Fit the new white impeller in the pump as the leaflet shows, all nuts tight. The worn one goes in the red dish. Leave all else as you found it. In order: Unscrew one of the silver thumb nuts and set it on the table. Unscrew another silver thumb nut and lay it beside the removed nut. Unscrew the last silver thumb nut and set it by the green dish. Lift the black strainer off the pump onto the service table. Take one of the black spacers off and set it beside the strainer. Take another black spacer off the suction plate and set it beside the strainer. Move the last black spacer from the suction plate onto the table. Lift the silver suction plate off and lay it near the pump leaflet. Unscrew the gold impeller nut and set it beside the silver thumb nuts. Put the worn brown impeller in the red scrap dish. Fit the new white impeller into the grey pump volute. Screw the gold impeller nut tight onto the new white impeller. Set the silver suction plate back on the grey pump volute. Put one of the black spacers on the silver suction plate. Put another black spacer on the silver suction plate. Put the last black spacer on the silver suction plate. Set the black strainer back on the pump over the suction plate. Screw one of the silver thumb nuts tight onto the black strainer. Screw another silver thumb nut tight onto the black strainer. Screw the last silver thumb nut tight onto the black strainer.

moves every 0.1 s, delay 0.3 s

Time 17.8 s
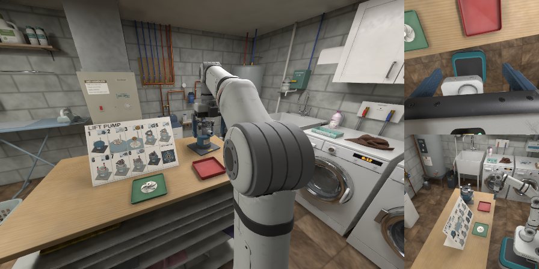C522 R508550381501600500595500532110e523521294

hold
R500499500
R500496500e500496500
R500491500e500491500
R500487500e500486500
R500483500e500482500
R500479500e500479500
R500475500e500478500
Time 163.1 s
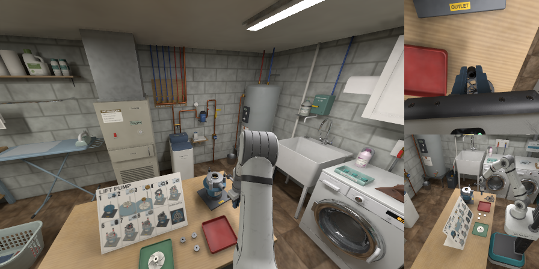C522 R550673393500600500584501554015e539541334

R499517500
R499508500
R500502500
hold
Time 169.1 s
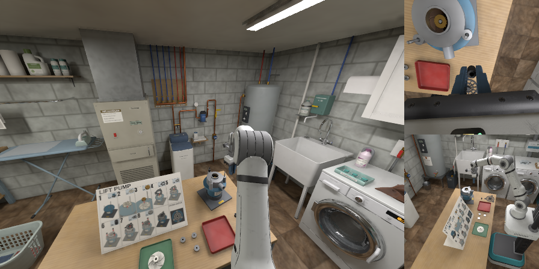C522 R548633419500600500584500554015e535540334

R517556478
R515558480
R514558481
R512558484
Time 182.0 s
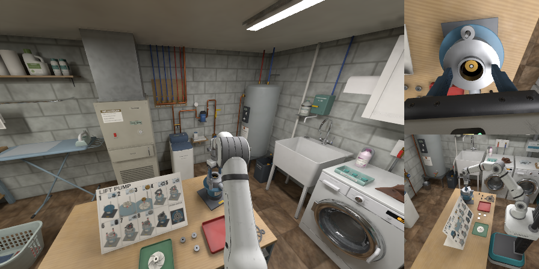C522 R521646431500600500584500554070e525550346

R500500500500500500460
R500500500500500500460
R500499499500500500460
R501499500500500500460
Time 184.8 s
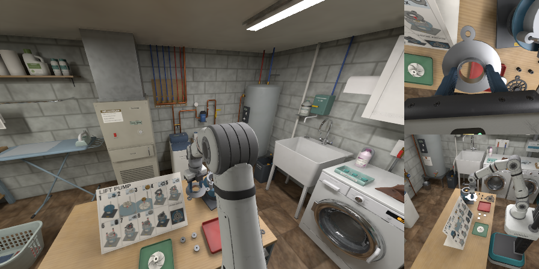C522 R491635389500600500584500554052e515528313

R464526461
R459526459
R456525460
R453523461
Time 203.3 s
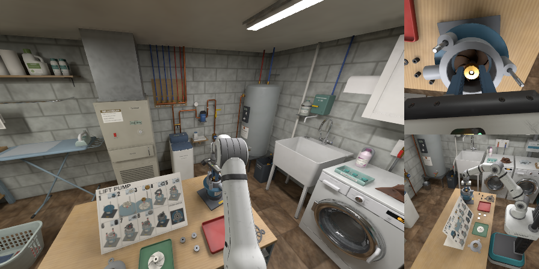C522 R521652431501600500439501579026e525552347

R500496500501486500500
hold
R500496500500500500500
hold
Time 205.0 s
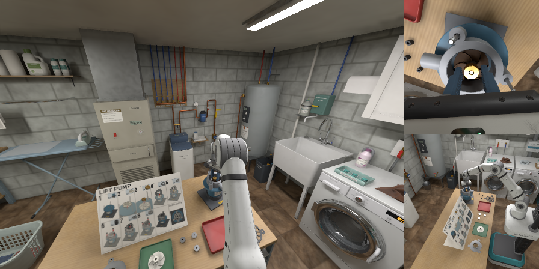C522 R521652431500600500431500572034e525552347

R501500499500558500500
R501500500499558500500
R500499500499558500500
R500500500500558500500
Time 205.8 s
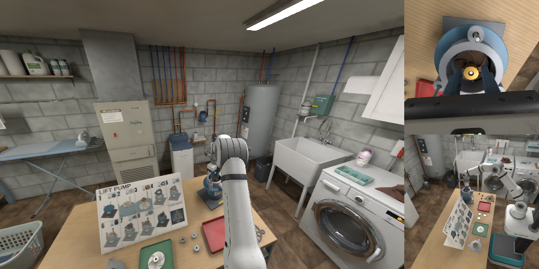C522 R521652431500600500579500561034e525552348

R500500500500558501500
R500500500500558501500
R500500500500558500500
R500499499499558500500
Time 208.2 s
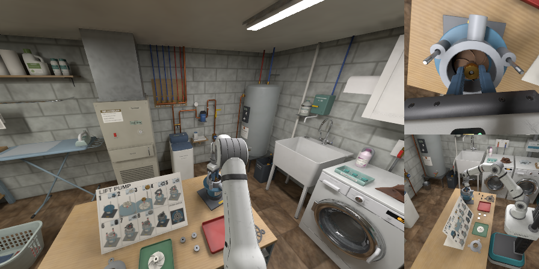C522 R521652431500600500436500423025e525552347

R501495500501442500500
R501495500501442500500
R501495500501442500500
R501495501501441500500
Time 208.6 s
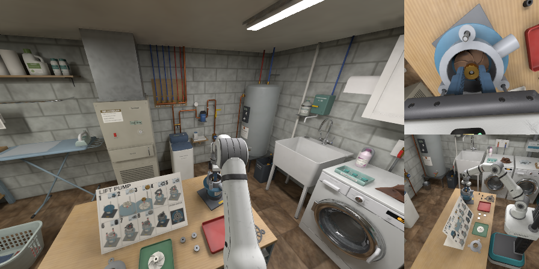C522 R521652431500600499514499401025e525552347

R501495501501441500500
R501495501501442500500
R500495501501442500500
R500495501501442500500
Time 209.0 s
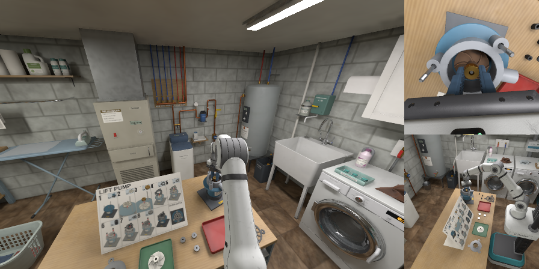C522 R521652431500600500583500445025e525552347

R500495501501442500500
R500495501501442500500
R500495501501442500500
R500495501501442500500
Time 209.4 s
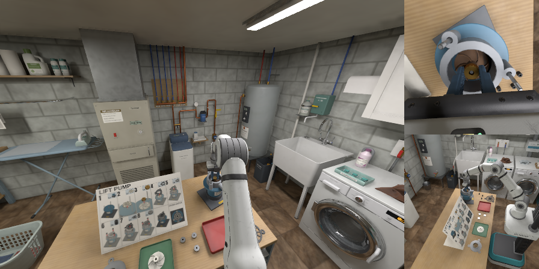C522 R521652431500600499597500524025e525552347

R500495501501442500500
R500496501501442500500
R500496500501442500500
R500496500501442500500
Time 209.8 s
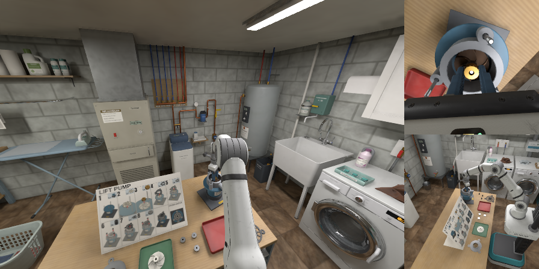C522 R521652431500600499547501588025e525552347

R500496500501442500500
R500496500501442501500
R500496500500442501500
R500496500500442500500
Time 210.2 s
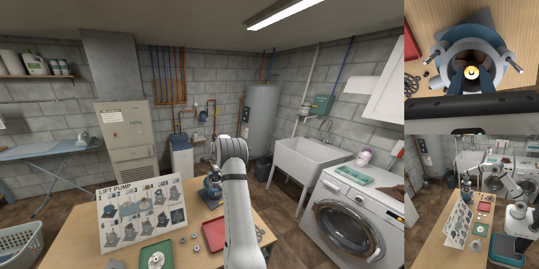C522 R521652431501600500467501594025e525552347

R500496500501445500500
R500496500501465500500
R500496500501486500500
hold
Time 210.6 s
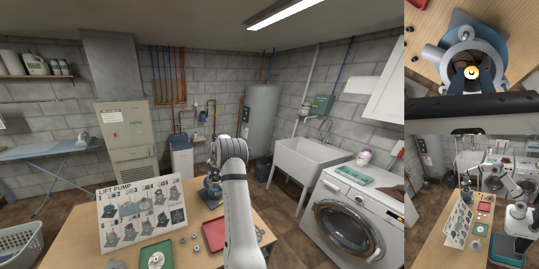C522 R521652431500600499408500539025e525552347

hold
R500496500500500500510
R500496500500500500509
hold
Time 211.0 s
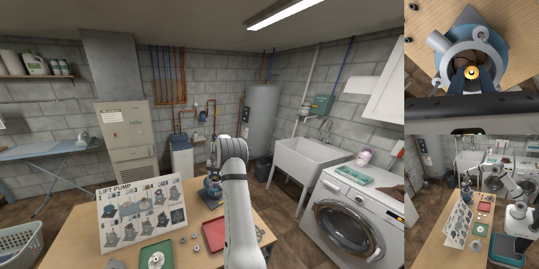C522 R521652431500600500402500518025e525552347

hold
R500502499500504500500
R500502499500524500500
R500503499500545500500
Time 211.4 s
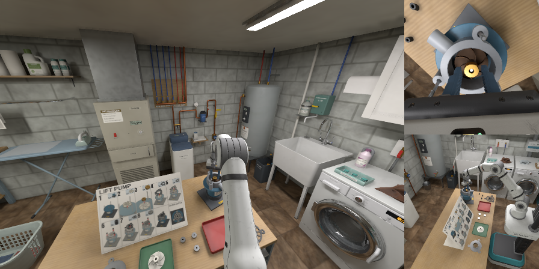C522 R521650431500600500402500518034e525552347

R500503500500555500500
R500502500500557500500
R500500499500558500500
R500499499499558501500
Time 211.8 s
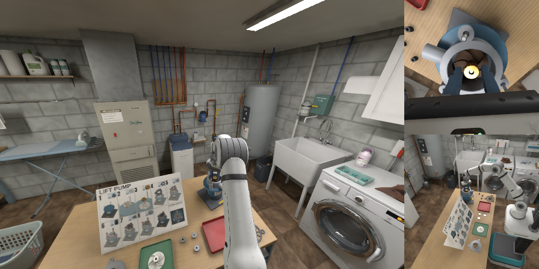C522 R521652431500600500418500557034e525552347

R500499500500558501500
R501500500500558500500
R500500500500558500500
R500500500499558500500
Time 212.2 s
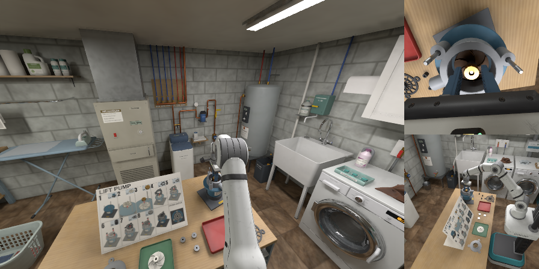C522 R521652431500600500487500599034e525552347

R500500500499558500500
R500500500500558500500
R500499499500558500500
R500499499500558500500
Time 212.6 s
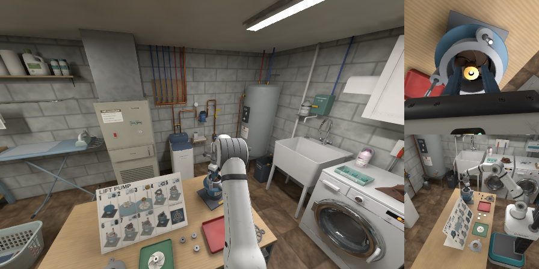C522 R521652431500600500565500576034e525552348

R500499500500558500500
R500500500500558500500
R500500500500558501500
R500500500500558501500
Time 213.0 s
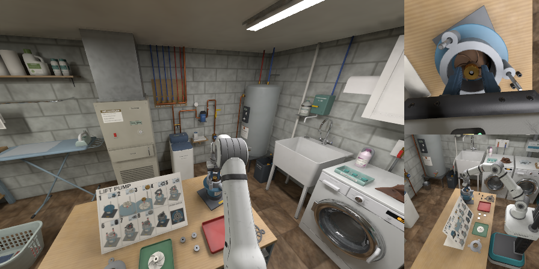C522 R521652431501600500600499504034e525552347

R500500500500558500500
R500499500500558500500
R500499500500558500500
R501499500500558500500
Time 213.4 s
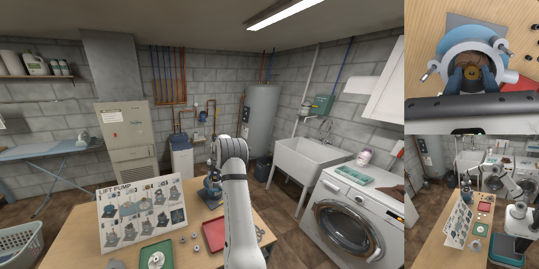C522 R521652431500600500570500428034e525552347

R500500499500558500500
R500500499500558500500
R500500500500558500500
R500500500500558500500
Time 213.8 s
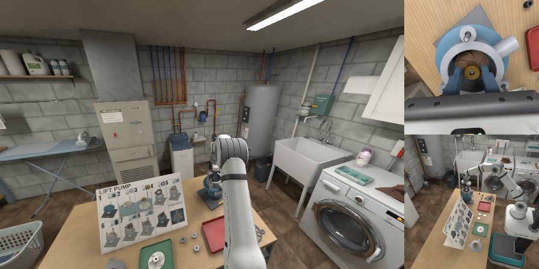C522 R521652431500600500494500400034e525552347

R500500500500558501500
R500499500500555501466
R500499500500535500500
R500500500500514499500
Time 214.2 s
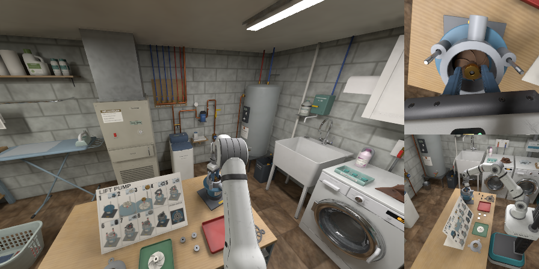C522 R521652431500600500422500438034e525552347

hold
R500500500500500500500
hold
R500500500500496500500
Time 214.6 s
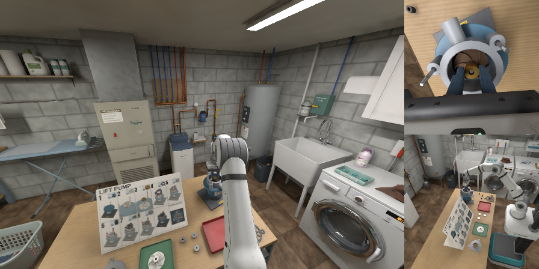C522 R521652431500600500403500475025e525552347

R500499500500476500500
R500498500500455500500
R500497500500444500500
R500496500500443500500
R501495500501442500500
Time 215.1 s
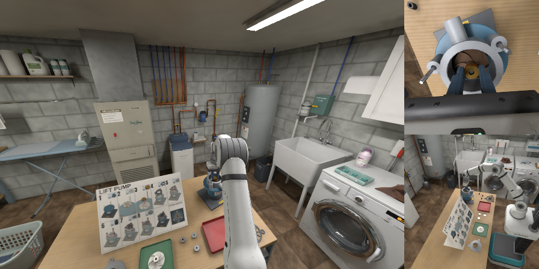C522 R521652431500600500407500463025e525552347

R501495500501442500500
R501495500500442500500
R501495500500442500500
R501496500501442500500
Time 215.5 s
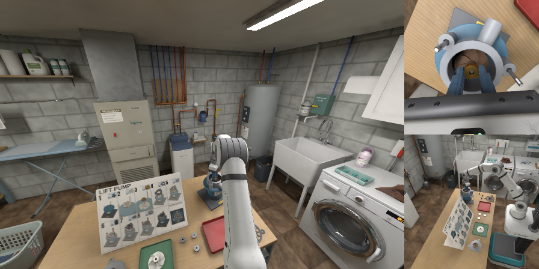C522 R521651431500600500463500407025e525552347

R501496500501442500500
R501496500501442500500
R501496501501442500500
R500496500501442500500
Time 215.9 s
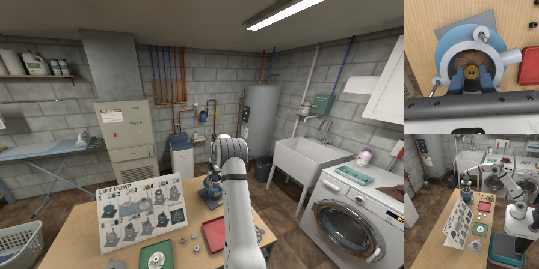C522 R521651431500600500544500410025e525552347

R500496500501442500500
R500496500501442500500
R500496500501442500500
R500496500501442500500
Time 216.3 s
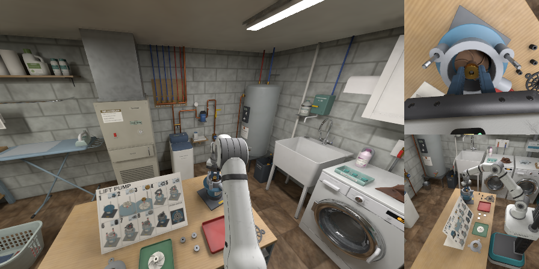C522 R521651431500600500596500472024e525552347

R500496500501442500500
R500496500501442500500
R500497500501441500500
R500497500501441500500
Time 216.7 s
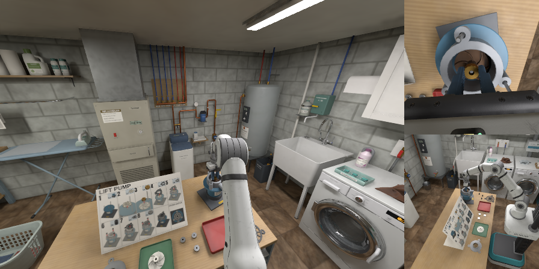C522 R521651431500600499585500552024e525552347

R500497500501442500500
R500497500501442500500
R500497500500442500500
R500497500500442500500
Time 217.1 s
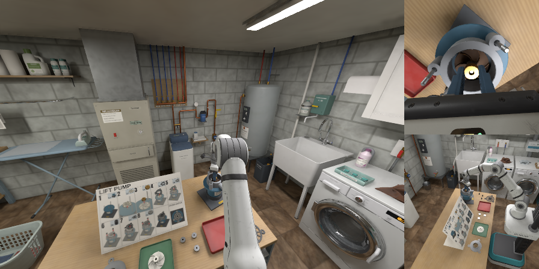C522 R521651431501600500518500598024e525552347

R500497500501442501500
R500497500500442501500
R500497500500446500500
R500497500501465500500
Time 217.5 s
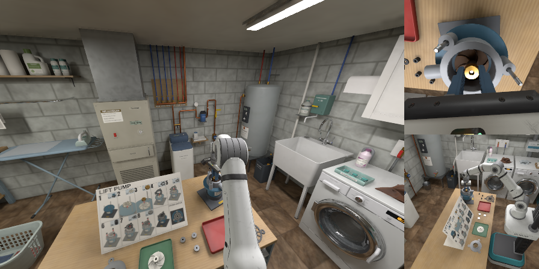C522 R521651431501600500439501579024e525552347

R500497500501486500500
hold
hold
R500497500500500500510
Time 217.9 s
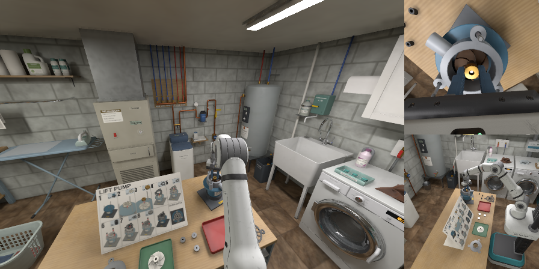C522 R521651431500600500402500521024e525552347

hold
hold
hold
R500501500500504500500
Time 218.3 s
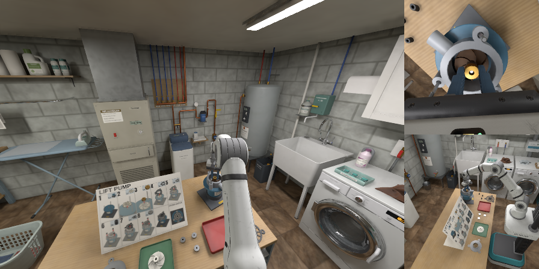C522 R521651431500600500402501518026e525552347

R500502500500524500500
R500503499500545500500
R500503499500556501500
R500502500500558501500
